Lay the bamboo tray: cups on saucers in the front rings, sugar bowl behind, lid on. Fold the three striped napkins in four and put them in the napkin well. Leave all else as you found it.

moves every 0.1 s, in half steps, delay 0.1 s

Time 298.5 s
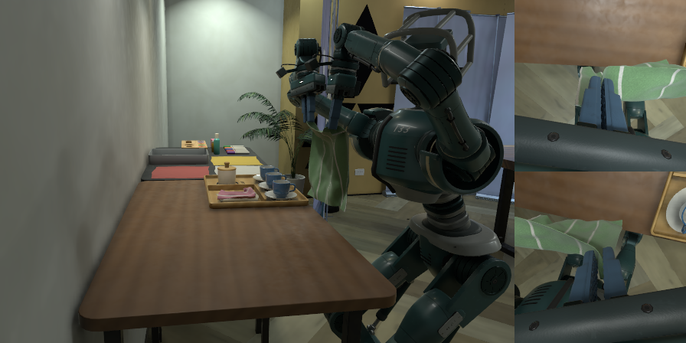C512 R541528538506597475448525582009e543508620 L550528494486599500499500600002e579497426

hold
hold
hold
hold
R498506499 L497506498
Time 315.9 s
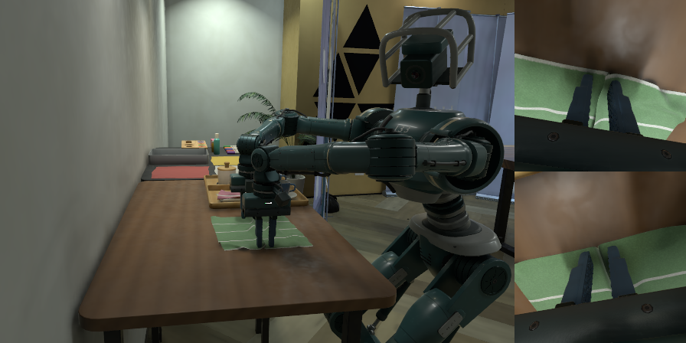C512 R498599528499600500598501518018e527533597 L510599476500600500402500481018e564533425

hold
R498510499500500500495 L500508500500500500495
hold
R497508501
hold
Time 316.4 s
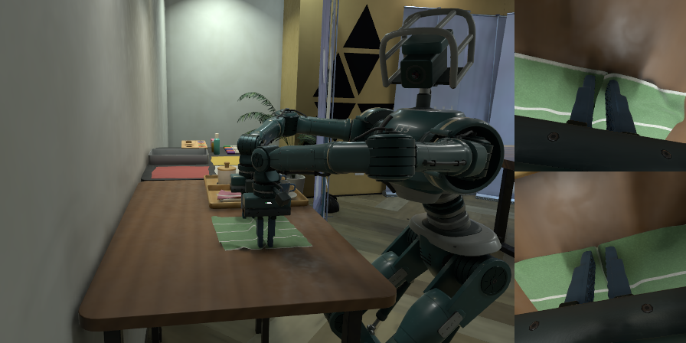C512 R498599528499600500598501518014e527533597 L510599476499600500402499481014e564533425

R499508502500500500493 L501510498501500498493
R499508502500500500493 L501508498501500498493
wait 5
R498510499
hold
R499508502 L502510501
hold
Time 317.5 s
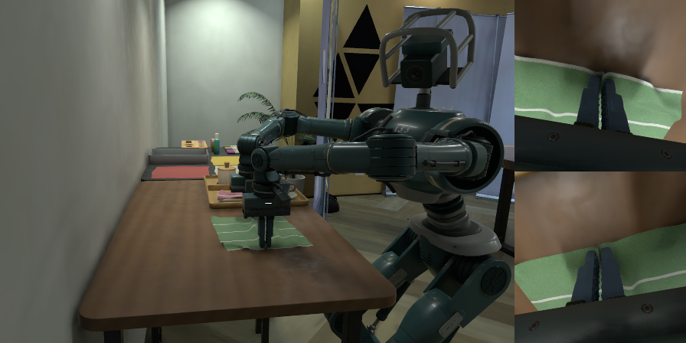C512 R498599528499600500598501518005e527533597 L510599476500600500402500481005e564533425

hold
L503508499
R500510500
hold
hold
R499508502
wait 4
R500510500
L502510501
hold
R499508502
L502508501
hold
R500510500
hold
hold
R499508502
hold
hold
hold
R500510500
hold
hold
L503510499
R499508502
hold
L502508501
hold
R500510500
hold
hold
R499508502
hold
hold
hold
R500510500
hold
hold
hold
R499508502 L503510499
hold
hold
R500506500 L502508501499500497500
R500504500501498498500 L502504501
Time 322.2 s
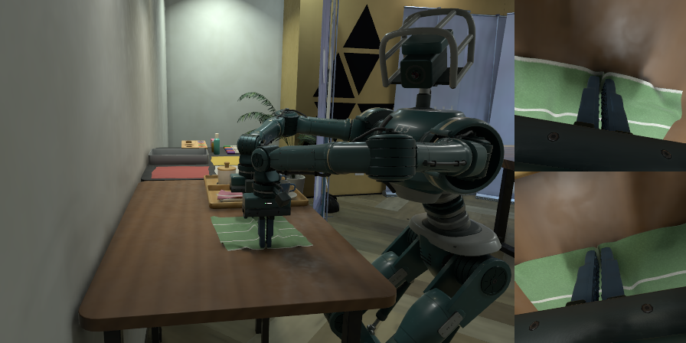C512 R498599528499600500598501518005e527533597 L510599476499600500402499481005e564533424

R500500500 L503502499
R500496500 L503498499501500498495
R500490500498500499495 L500492500
R500486500 L497486501
R499482502 L497480501
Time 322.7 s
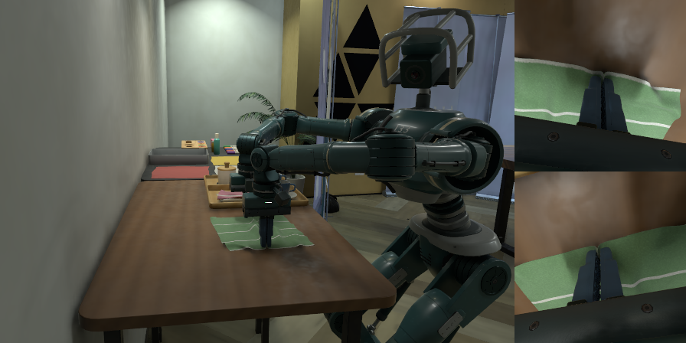C512 R498598528500600500598500519002e527533597 L510598475501600500402501481002e564533425

R500478500 L498476499
R498472499 L498472499
R498470499 L497472501
R498468499 L496468500
R498466499 L496466500
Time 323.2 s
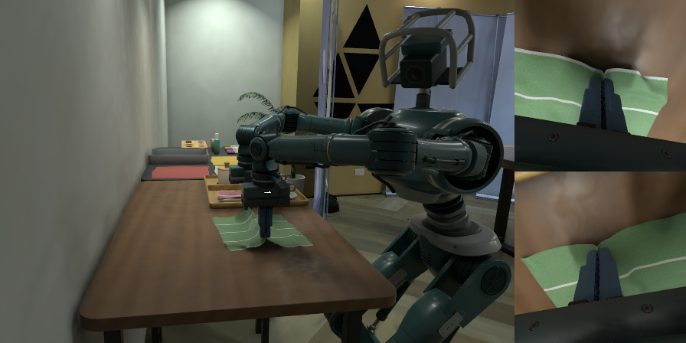C512 R498592528500600500598500519002e528530597 L510592475501600500402501481002e564530425

R498462499 L496462500
R497462501 L496462500
R497460501 L496460500
R498462499 L496462500
R498464499 L496462500
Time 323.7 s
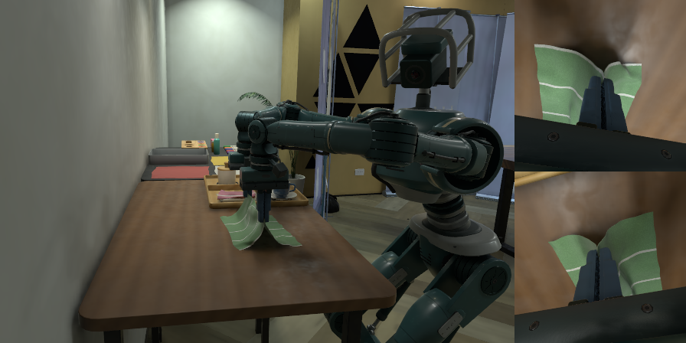C512 R497581528500600500598500519002e529525597 L508582475501600500402501481002e564526426

R497462501 L497462498500502500500
R497464501 L496464500
R498466499 L496466500
R498468499 L496468500
R500472500 L497472501
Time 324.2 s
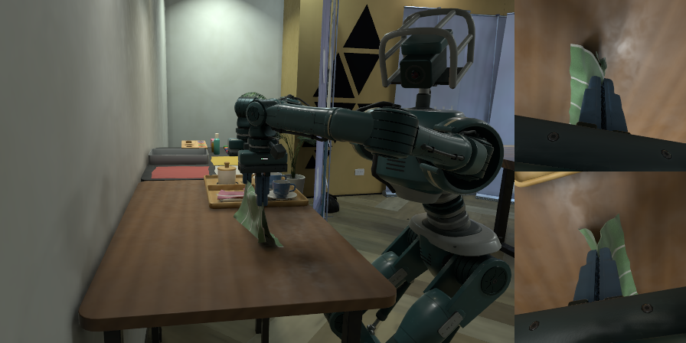C512 R497572528500600500598500519002e529521596 L507572475501600500402501482002e564522427

R500474500 L497474501
R498478499 L498478499
R498484499 L498484499
R498488499 L498488499
L498494499
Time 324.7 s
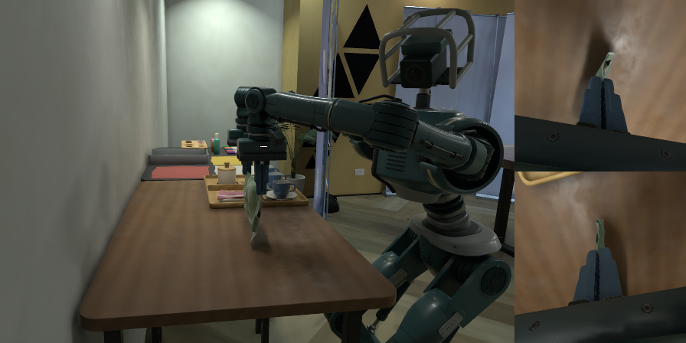C512 R496565527500600500598500519002e530518595 L506565475501600500402501482002e564519429

hold
hold
hold
hold
hold
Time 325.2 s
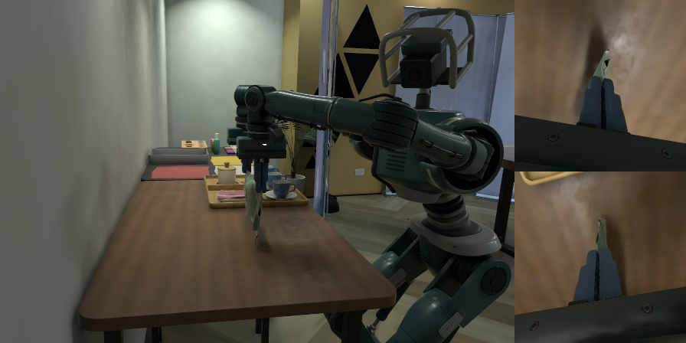C512 R496564527500600500598500519002e530518595 L506564475501600500402501482002e564519429

hold
hold
hold
hold
hold
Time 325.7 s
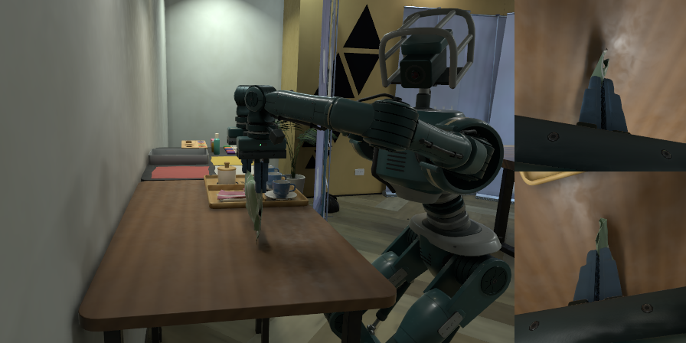C512 R496564527500600500598500519002e530518595 L506565475501600500402501482002e564519429

hold
hold
R503504502 L502504501
R505508503 L503508502
R508514502 L506512501
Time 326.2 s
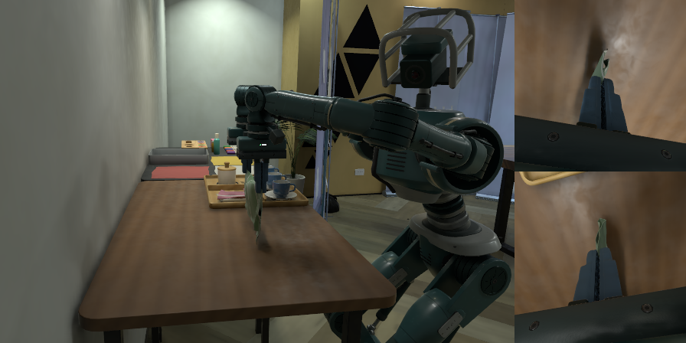C512 R496565528500600500598500519002e530518595 L506565475501600500402501482002e564519429

R511516502 L509516501502498501500
R512518503501500503500 L512518503501498503500
R517520503500500504500 L517520503500500504500
R520522502499500506500 L520522505499500506500e515498483
R521524503498500508500e506500522 L523524504498500508500e516498481
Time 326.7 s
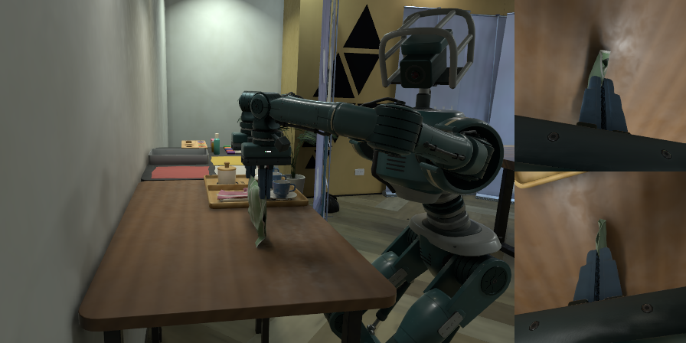C512 R499569528499600500598501519002e530520598 L509569476499600500402499481002e566520426

R525524505498500511500 L525522505497500510500
R527522505498500511500 L526524504498500511500
R526524504498500511500 L526526504498500511500
R527526505497500512500 L527526505498500511500
R527526505497500512500 L527526505497500512500
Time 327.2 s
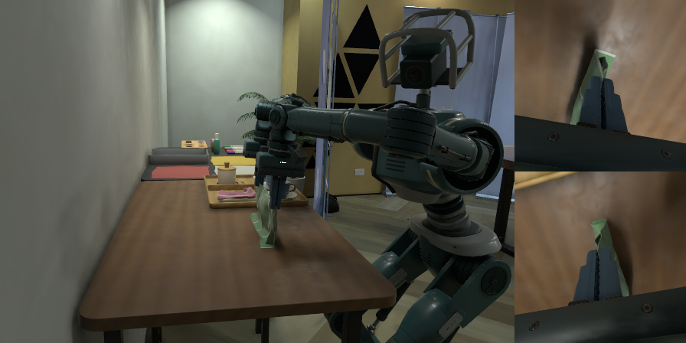C512 R506575529489599498598511519002e531520604 L516576477490599498402490481002e570521421

R527526505497500512500 L527526505496500514500
R527528505497500512500 L527528505498500515500
R527528505498500515500 L527528505499500513500
R529530506498500515500 L527528505496500514500
R527528505498500515500 L527528505495500516500
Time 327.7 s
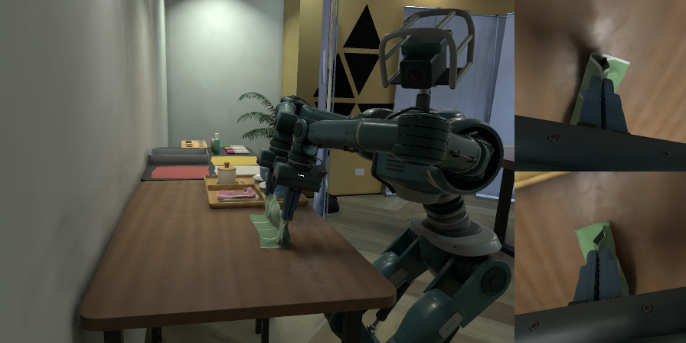C512 R514583531477597496595524518002e532522608 L524583478477597496404477482002e574523416

R527528505497500517500 L527530505495500516500
R526528504497500517500 L526528504498500515500
R526526504496500514500 L524528503498500515500
R526526504498500515500 L524528503495500516500
R523524504498500515500 L523524504496500514500
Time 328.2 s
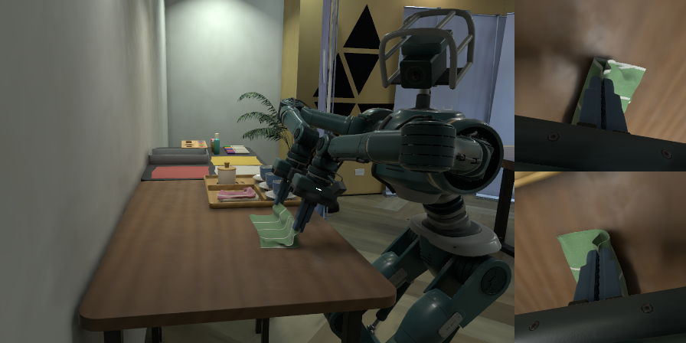C512 R521590532463593493591537517002e532524610 L531590480464593494409463483002e576526414

R521522503497500512500 L520520505497500512500
R517516503498500508500 L517516503499500509500
R515512502500500504500 L515512502500500504500
R511510502 L511510502
R506506501e500496493 L508508502499500502500
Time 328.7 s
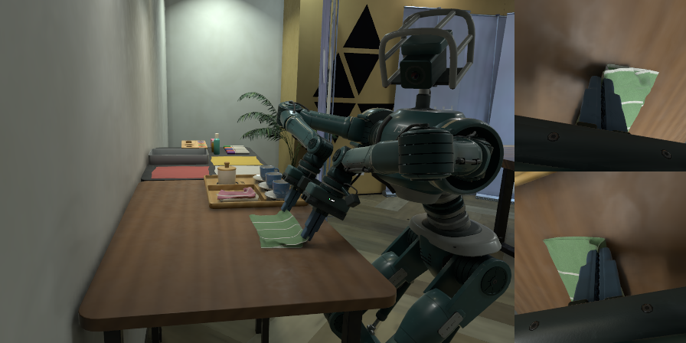C512 R526595533454589491587546517002e531527608 L536595481455589492413454483002e575529413

R503504502
R502500501499500502500
R500500500
hold
R500500500500500500525 L500500500500500500525
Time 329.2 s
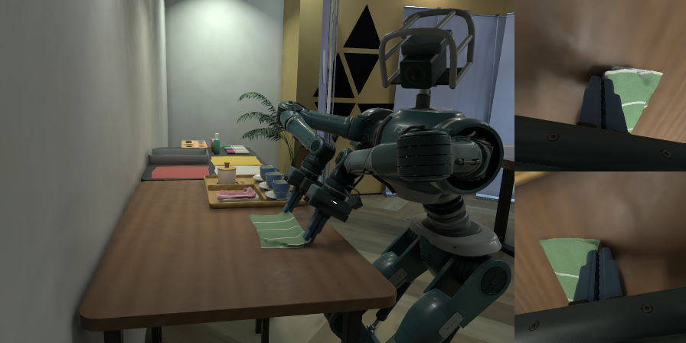C512 R527596534454588491587547516002e531526608 L537596481454588492413453484002e575530414

hold
R498500499 L498500499
R496500500503502499500 L497498498
R496498500 L497498498
R498498499500500500500
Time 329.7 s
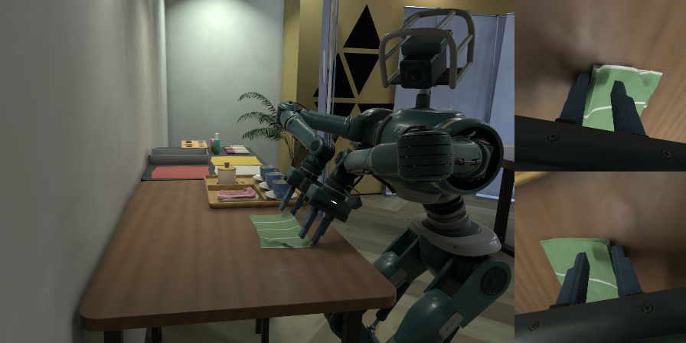C512 R527596534454588492587547516027e531526607 L537596481454588492413453484027e575530413

R498498499 L497498501
R500494500 L500494500
R502490501 L502490501
R506486501 L506484501
R508480502 L508480502
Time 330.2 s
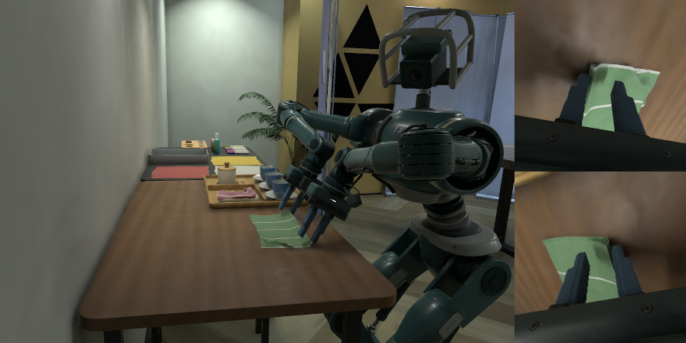C512 R526595533454588492587547516027e531526608 L536595481454588492413453484027e575529413

R511474502 L511476502
R515470502 L514472504e504478500
R517470503 L517468503e506476501
R515468502500500500506 L517466503500500500506e507476504
R509472501501498498500 L514472499498502499500
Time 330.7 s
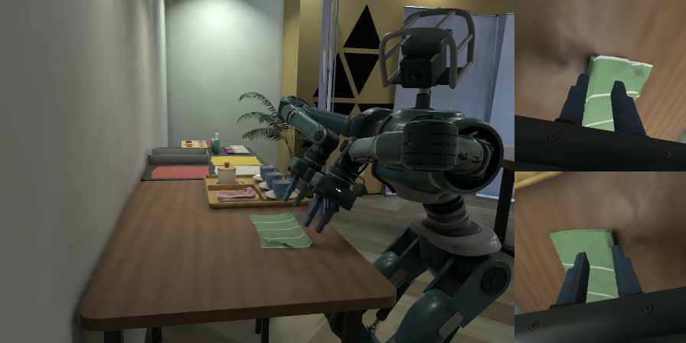C512 R530588534454588492587547516027e532521608 L540588481454588492413453484027e577525413

R503476499504496498500 L512474495498504499500
R498478499505492496500 L511476490497506498500
R499480497506488494500 L514478485496510495500
R498480496509484493500 L512480479494512494500
R498482496510482492500 L512480477494514494500
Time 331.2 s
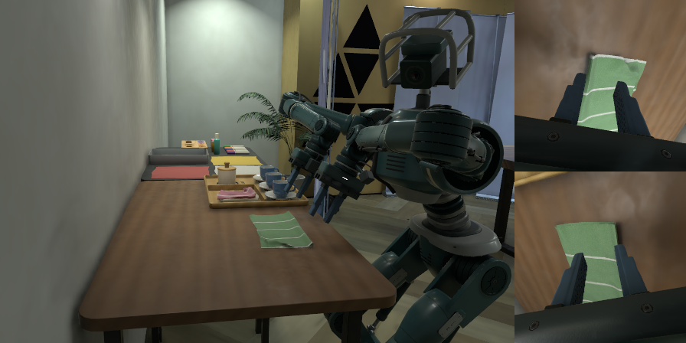C512 R531581534457590492587544523033e534518610 L543581479455589491412454489033e581521411

R499486495510482492500 L513480475494516494500
R498488496511480493500 L513482475494516494500
R496492495511480493500 L511482474492516493500
R496494495510480492522 L511482474492516493533
R495498492509480493500 L510482476494516494500
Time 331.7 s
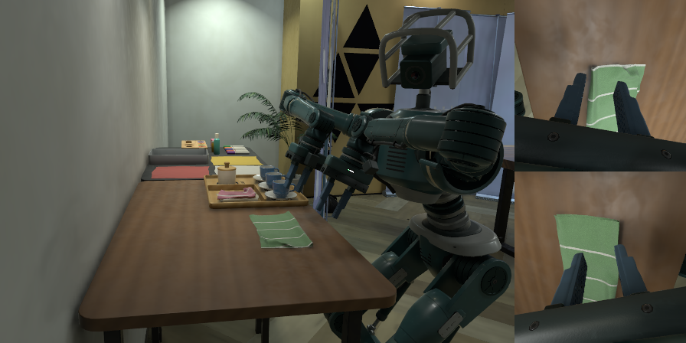C512 R530578533464593494584535542033e534516610 L546576473459591492409459504033e591520405

R493500491508478495500 L510484476494518494500
R493502489509476493500 L510484476493518491500
R492502486509474493500e497498486 L510482476493520491500
R491504480509472493500e495498485 L511482474494522494500
R490502478509470493500 L512482472494522494500
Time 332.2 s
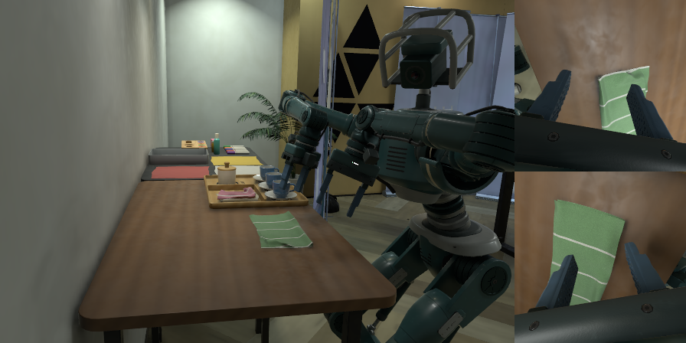C512 R528578530471596495575526561055e533516607 L549571466463593493409466522066e600522401

R488502477507468492500 L511482469493524491500
R487504476507466492500 L510482471493526491500
R486504473507466492500 L510482471493526491500
R486504473507466492500 L511482469493526491500
R485504470507464492500 L511482469493526491500
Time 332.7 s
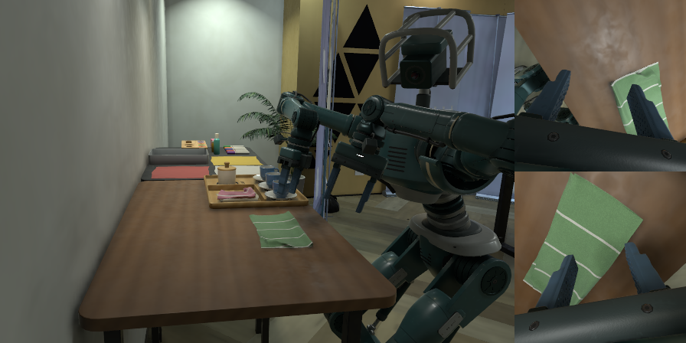C512 R525578523480598494554516582055e531518602 L552566459468595496415473545066e609524398

R485502470507464492500 L511484469495526492500
R485502470507464492500 L511484469493526491500
R487504471507466492500 L510484471493524491500
R486504473505466491500 L509486473495524492500
R486504473505468491500 L509486473495524492500
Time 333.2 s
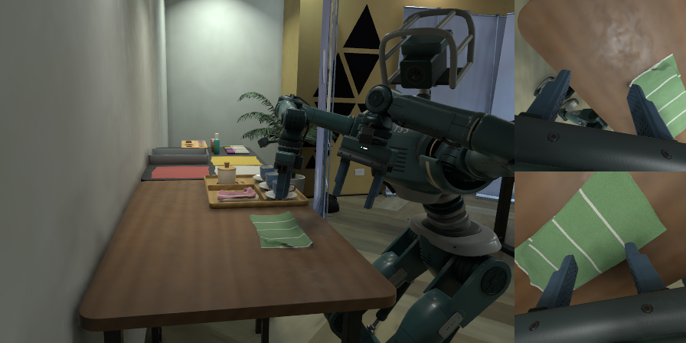C512 R521579516489599495525507596055e529521594 L555562450475597497426483565066e616527396

R486504473506470494500 L510486476494522494500
R488502474505470496500 L509488477494520494500e515498498
R488502477504472493500 L508490479496520495500
R489502479504476493500 L507490481497518493500
R490502482503480495500 L506492482497516493500
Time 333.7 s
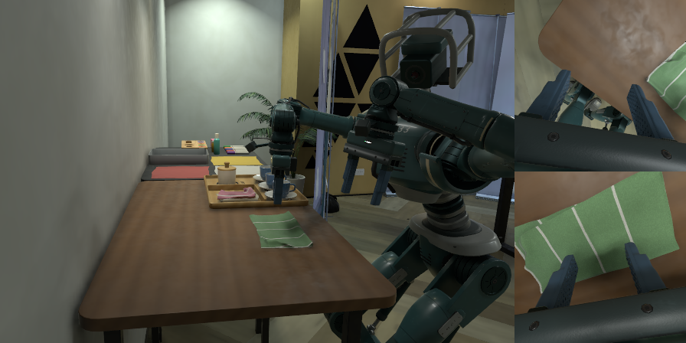C512 R518580509496600498498502600055e528523585 L557558444479598497440490579066e620528396

R492502486502484497500 L505492484498512496500
R494502490501486498500 L504494489497510498500
R496500491503490499500 L502496492497508498500
R499500495503494499500 L500498496
hold
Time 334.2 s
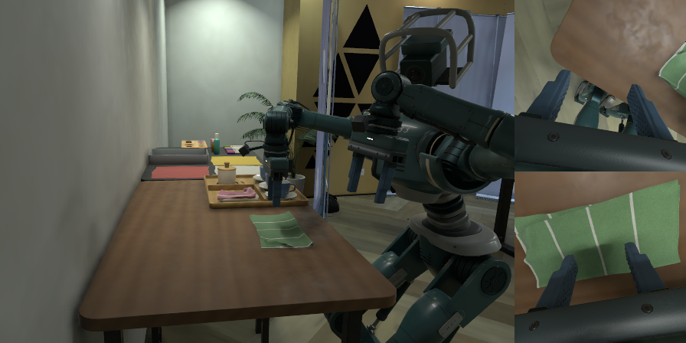C512 R516580505500600500483500599055e528525580 L559557440483598497449494586066e621528396

R499500502
hold
L500500500
hold
R500506500
R503516502
R506528501
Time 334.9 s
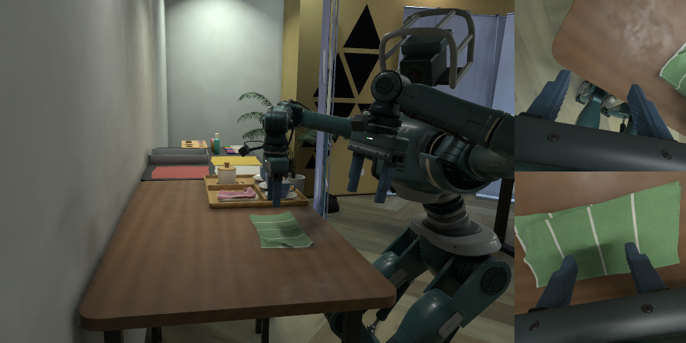C512 R516581505500600501482499598055e528525579 L559556440483598496449494586066e621528396

R508536502498500499500
R511540502
R510542503
R508540502
R504534500499500502500
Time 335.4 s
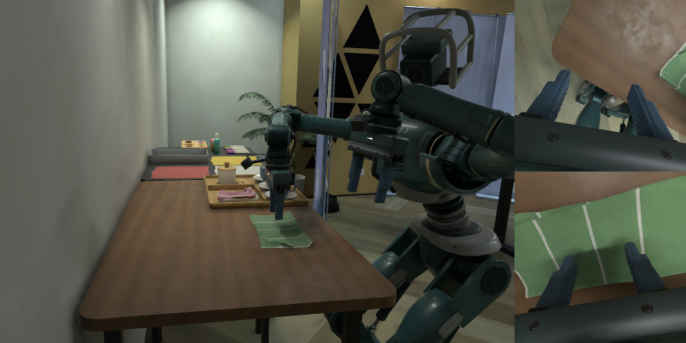C512 R518590505500600500482500598055e527530580 L559556440483598496449494586066e621528396

R504528500
R502522501
R500516500e500502500
R500512500e500502500
R500508500e500502500
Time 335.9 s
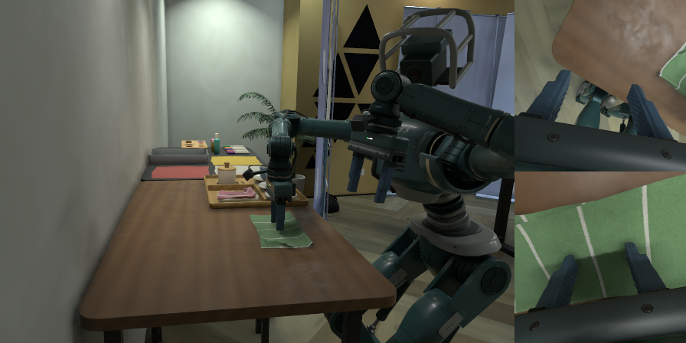C512 R519597506500600500482500598055e527533581 L559556440483598496449494586066e621528396

Re500500500
hold
hold
hold
hold
R501504498
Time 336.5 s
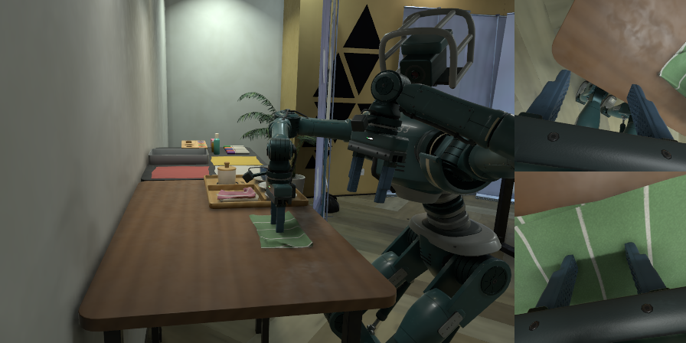C512 R519598506500600500482500598055e527533580 L559556440483598496449494586066e621528396

R501506498
R500508500
R500508500
L500500500
R500508500500500500494
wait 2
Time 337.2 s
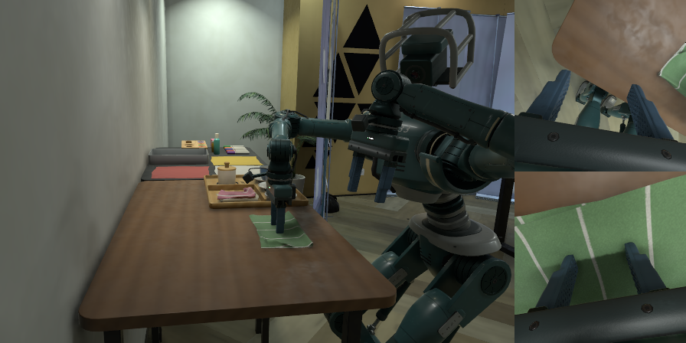C512 R519599505500600500482500598055e527533580 L559556440483598496449494586066e621528396

hold
R499506502501500498495
hold
hold
hold
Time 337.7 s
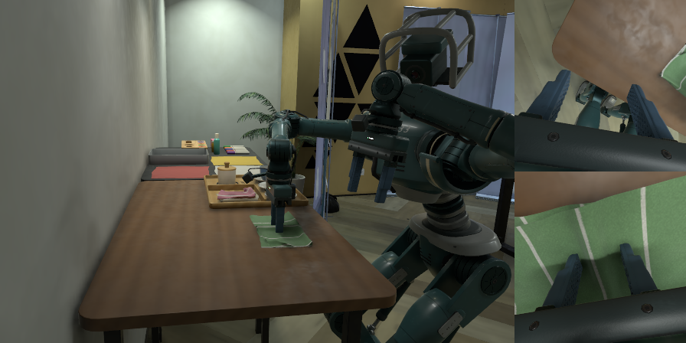C512 R519599505500600500482500598045e527533580 L559556440483598496449494586066e621528396

R500508500500500500495
hold
hold
hold
R502506501500500500495
hold
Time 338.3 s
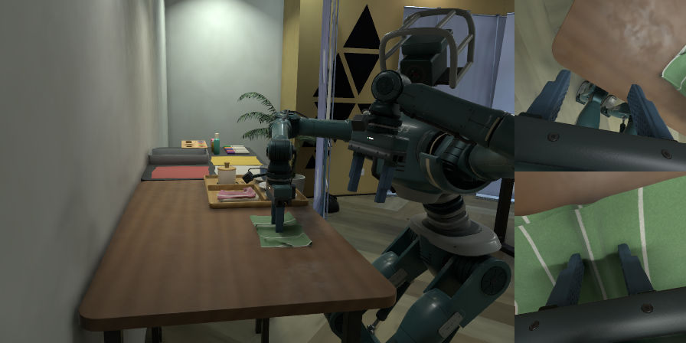C512 R519599505500600500482500598037e527533580 L559556440483598496449494586066e621528396

hold
R499508502
R499508502500500500495
hold
R502506501
hold
R500506500501500498495
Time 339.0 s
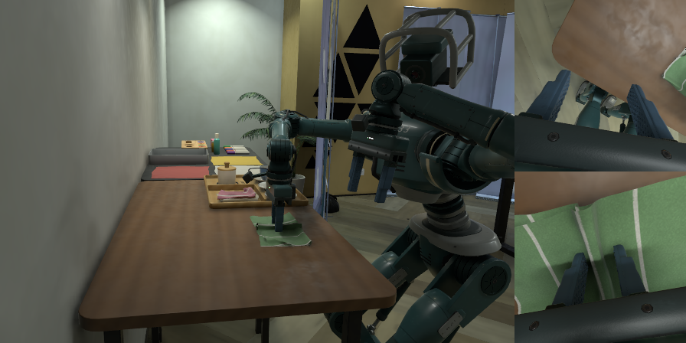C512 R519599505500600500482500598031e527533580 L559556440483598496449494586066e621528396

hold
R500508500
hold
R502508501500500500495
hold
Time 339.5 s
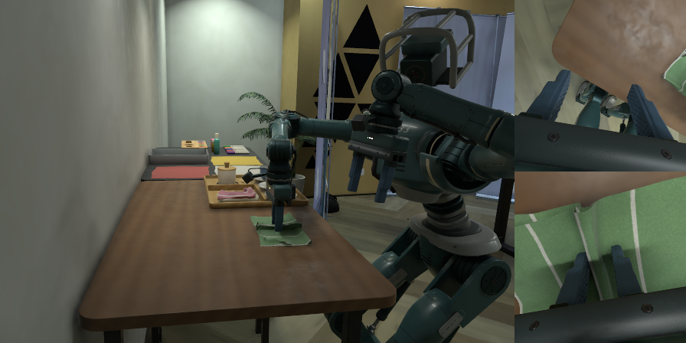C512 R519599505500600500482500598023e527533580 L559556440483598496449494586066e621528396

R499506502
hold
R500508500500500500495
hold
hold
hold
